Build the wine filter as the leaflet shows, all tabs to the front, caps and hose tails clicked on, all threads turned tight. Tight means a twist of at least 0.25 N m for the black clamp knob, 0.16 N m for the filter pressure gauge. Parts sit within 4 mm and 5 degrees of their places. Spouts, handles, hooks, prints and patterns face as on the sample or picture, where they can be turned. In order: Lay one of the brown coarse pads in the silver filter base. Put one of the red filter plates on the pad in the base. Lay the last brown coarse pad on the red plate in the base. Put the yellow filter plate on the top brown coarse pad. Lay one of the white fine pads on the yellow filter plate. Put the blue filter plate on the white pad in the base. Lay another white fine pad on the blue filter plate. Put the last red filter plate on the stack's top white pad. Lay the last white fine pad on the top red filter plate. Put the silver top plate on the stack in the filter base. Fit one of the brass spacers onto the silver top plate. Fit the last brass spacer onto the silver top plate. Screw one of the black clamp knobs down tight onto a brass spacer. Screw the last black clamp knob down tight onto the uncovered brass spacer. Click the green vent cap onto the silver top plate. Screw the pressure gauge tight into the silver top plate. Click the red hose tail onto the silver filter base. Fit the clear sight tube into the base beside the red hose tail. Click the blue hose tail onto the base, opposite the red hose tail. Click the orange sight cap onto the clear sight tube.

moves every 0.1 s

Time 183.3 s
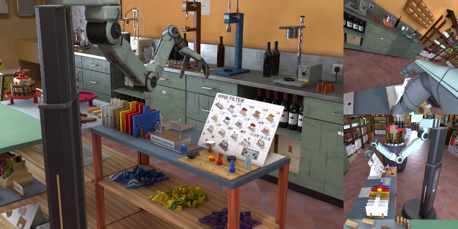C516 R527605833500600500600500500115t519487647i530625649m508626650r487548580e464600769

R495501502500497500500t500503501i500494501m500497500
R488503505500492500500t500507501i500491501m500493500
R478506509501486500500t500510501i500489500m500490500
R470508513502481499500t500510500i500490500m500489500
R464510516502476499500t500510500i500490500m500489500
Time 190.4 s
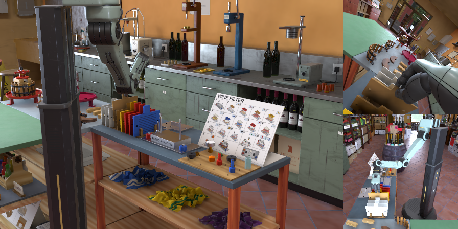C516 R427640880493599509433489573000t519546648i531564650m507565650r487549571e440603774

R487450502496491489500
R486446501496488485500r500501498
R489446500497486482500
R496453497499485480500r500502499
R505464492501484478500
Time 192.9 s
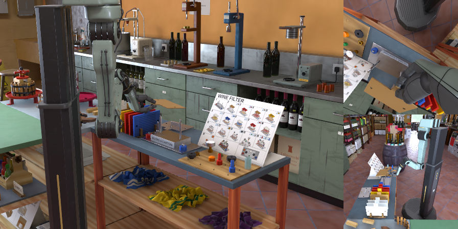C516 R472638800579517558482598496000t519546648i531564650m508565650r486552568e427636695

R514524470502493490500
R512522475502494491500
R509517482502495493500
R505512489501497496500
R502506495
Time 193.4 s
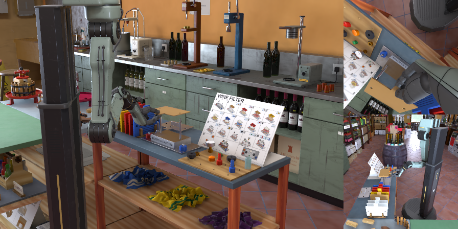C516 R478648788574504567497600497000t519546648i531564650m508565650r486552568e424632671

hold
R500500500500500500500
hold
hold
hold
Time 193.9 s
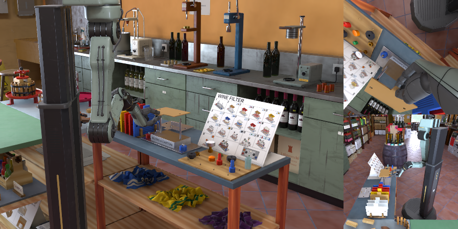C516 R478648787574504567497600497000t519546648i531564650m508565650r486552568e424632670

R501504500502500500500
R501509500503500500500
R501511500
R501511500502500501500
R501510500
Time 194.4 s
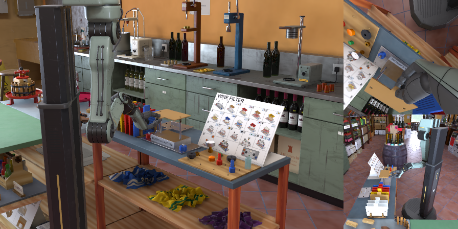C516 R478653788574502567496600501000t519546648i531564650m508565650r486552568e424631668

R500508500t501516494i499493497r500500499
R500506500
R500505500
hold
hold
hold
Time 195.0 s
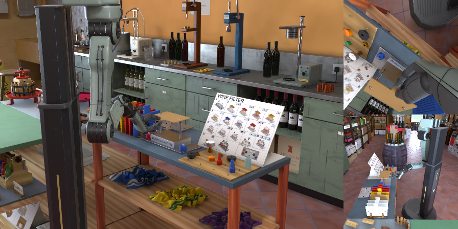C516 R478656788574502567496600501000t519546648i531564650m508565650r487552567e424631668

R500505500
R500511500499500501500
R500518500
R500523500499500502500
R500526499498500502500
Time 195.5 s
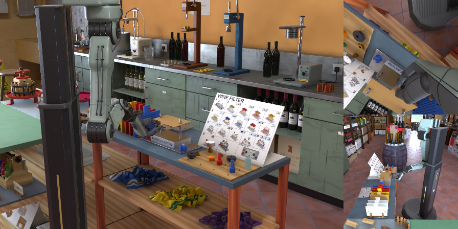C516 R478663788574504567495600500000t519547648i531564650m508565650r487552567e423631668

R500525499498500502500
R499525500498499503500
R499525500498499503500
R500520500
R500514500499500501500
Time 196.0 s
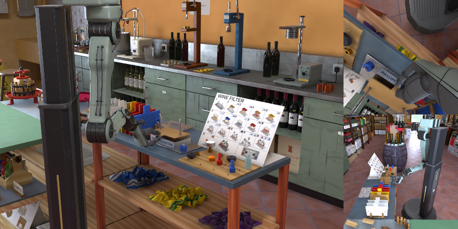C516 R478677788574509567491600497000t519547648i531564650m508565650r487552567e423632670

hold
R500502499
hold
hold
Rt501511496i499495498m500495498
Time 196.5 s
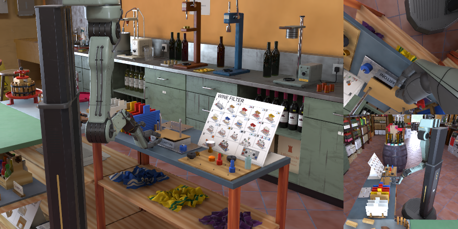C516 R478679788574510567490599496000t519547648i531564650m508565650r487552567e423632670

R500499500t500504499i500498499m500498499
Rt500499500i500501500m500501500
hold
Ri500501500m500501500
Rt500500499i500501500m500501500
Rt500497500i500503500m500503500
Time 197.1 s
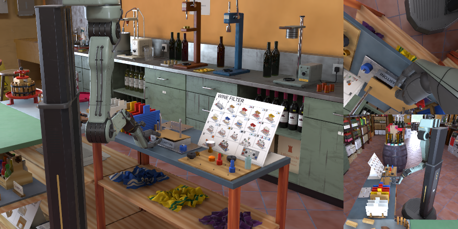C516 R478679788574510567490599496004t519544648i532566650m508567650r487552567e423632670

Rt500495500i499507500m500505500r500499504
Ri499505500r500499506
Rt500499500r500499506
Rr500499507
R499499500r500499506
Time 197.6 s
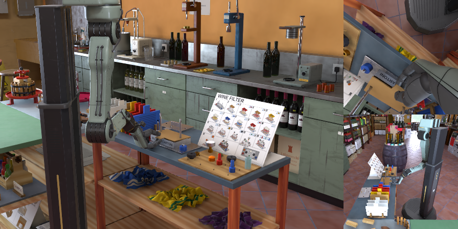C516 R478679788574510567490599496012t519541648i531571650m508572650r487550576e423632670

Rr500498505
R496500497
R493501493
R492501492
R491501492
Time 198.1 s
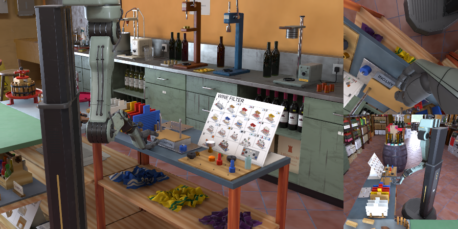C516 R475679785574510567490599496012t519541648i531571650m508572650r487548579e424631667

R490499491
R488495492500501502500
R488486503500505507500
R489477518500509513500
R488471530500512519500
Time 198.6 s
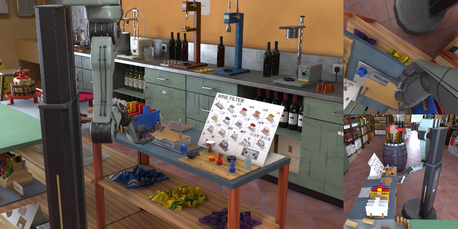C516 R469673785577517562480598498012t519541648i531571650m508572650r487548579e427632669

R488468535499514522500
R489469536499515522500
R491470536500515521500
R491472536500515521500
R491473536500515522500
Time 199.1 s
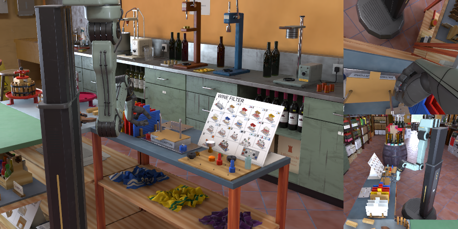C516 R463657805576552538441580510012t519541648i531571650m508572650r487548579e428636703

R491474537500516523500
R491475538500516523500
R492476538500516523500
R492478538500516523500
R492481537500515524500
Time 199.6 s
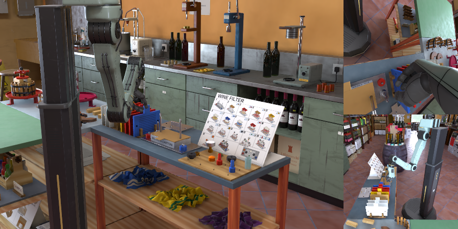C516 R458647823559579519420552530012t519541648i531571650m508572650r487548579e435630736

R492483537501515524500
R493484537501516523500
R493486537501516523500
R493489536502515522500
R494492534502515522500
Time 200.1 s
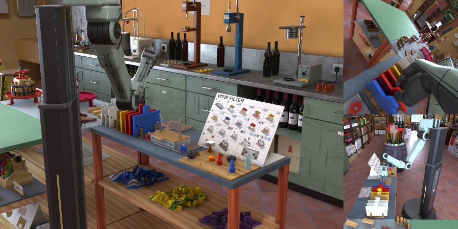C516 R451639844520598508419512557012t519541648i531571650m508572650r487548579e444620753

R494495531502514520500
R495497527502512518500
R496503523502511515500
R497510520502509512500
R498514513502506508500
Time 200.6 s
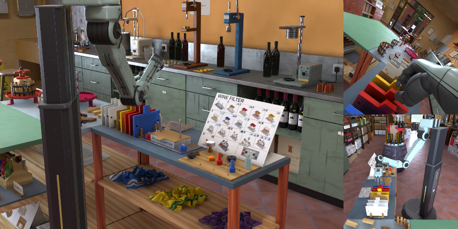C516 R448641857493599508432489573012t519541648i531571650m508572650r487548579e449616758

R499515505
R499512500
hold
R500501500
hold
hold
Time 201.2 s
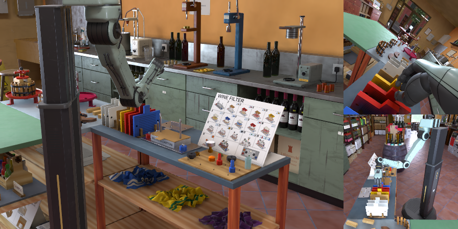C516 R448645858492599509433488573012t519541648i531571650m508572650r487548579e448617757

hold
R500504500t501497501i500503500m500502500
R500509501
R500511501t500498500
R500510501
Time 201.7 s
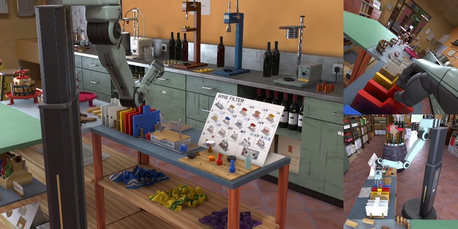C516 R448648858492599509433488573017t520538649i531574650m508574650r487548579e448617756

R500506500
hold
Rm500501500
hold
Rt500502500i500497500m500498500
Rt500505500i500494500m500495500
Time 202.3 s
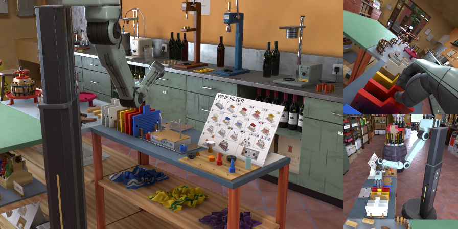C516 R448649859492599510433487573015t519539649i531573650m508573650r487548579e448617756

hold
Rt500504500i500494500m500495500
Rt500501500i500498500m500499500
Rt501507498i499496499m500498499r500501499
Rt501513495i499494497m500496497r500500496
Rt502516495i498492497m499494497
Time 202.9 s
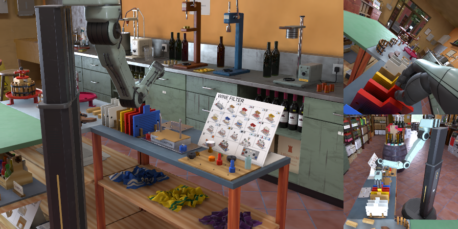C516 R448649859492599510433487573008t519542649i531569651m508570650r487549578e448617756

R499502499r500500496
R497501497i498492497m499493497r500500497
R494501494r500500497
R492501492i499491497r500501497
R490501491
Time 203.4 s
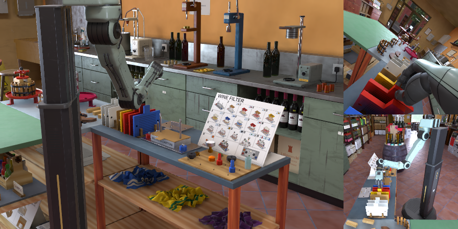C516 R446649857492599509433488573007t519543648i530569650m508569649r487549572e447619754

R490501490r500501497
R490501490
R491501492t502515495r500501497
R493501494
R496501496
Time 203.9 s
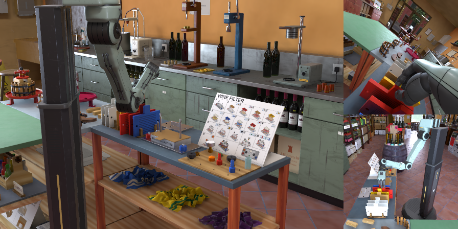C516 R441649852492599509433488573007t519543648i531568650m508569649r487550568e444622750

Rr500501499
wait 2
Rt501507498i499496499m500497499
Rt500499500i500499500m500499500
Ri500501500m500501500
hold
